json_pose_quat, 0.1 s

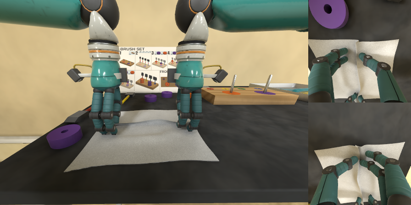R 428 -76 16, -2 0 -100, -100 -2 2, 10, tips 0 -12 142, 12 21 146, -12 7 144. L 429 105 18, 0 1 -100, 100 -1 0, 25, tips 0 7 146, 12 -36 147, -12 -36 146. Base. Head 0 20. Camera 191 0 155, 94 0 -34, 0 -100 0
{"right": {"position": [0.428, -0.076, 0.016], "rotation": [0.009, 0.713, -0.702, -0.008], "gripper": 0.010, "thumb": [0.000, -0.012, 0.142], "index": [0.012, 0.021, 0.146], "middle": [-0.012, 0.007, 0.144]}, "left": {"position": [0.429, 0.105, 0.018], "rotation": [0.004, -0.710, -0.705, -0.001], "gripper": 0.025, "thumb": [0.000, 0.007, 0.146], "index": [0.012, -0.036, 0.147], "middle": [-0.012, -0.036, 0.146]}, "base": [0.000, 0.000, 0.000], "head": [0.001, 0.350]}

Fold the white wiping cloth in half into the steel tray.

{"right": {"position": [0.431, -0.077, 0.013], "rotation": [0.005, 0.712, -0.702, -0.005], "gripper": 0.000, "thumb": [0.000, -0.012, 0.143], "index": [0.012, 0.012, 0.145]}, "left": {"position": [0.428, 0.106, 0.014], "rotation": [0.008, -0.710, -0.704, 0.001], "gripper": 0.019, "thumb": [0.000, 0.002, 0.144], "index": [0.012, -0.032, 0.147], "middle": [-0.012, -0.032, 0.146]}}
